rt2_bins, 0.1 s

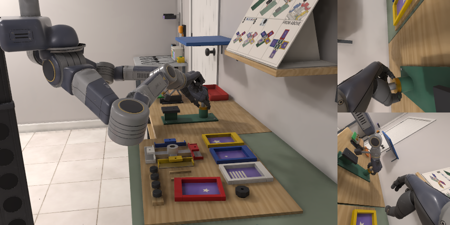R 559 -178 198, 63 5 -78, 59 63 51, 50, tips 15 14 124, 24 79 125, 6 80 125, -10 40 67, -21 39 59. L 753 56 61, 60 28 -75, -42 91 0, 25, tips 15 -17 124, 15 -70 125, 7 -45 63, -10 -43 55, -22 -42 50. Base. Camera -101 -1189 517, 45 84 -31, 88 -48 -2

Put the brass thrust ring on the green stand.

0 128 115 127 118 129 135 122 128 128 128 128 128 128 128 128 128 128 128 128 128 128 128 128 128 132 128 128 128 172 128 129 128 128 126 128 128 128 130 128 129 129 128 129 129 128 128 128
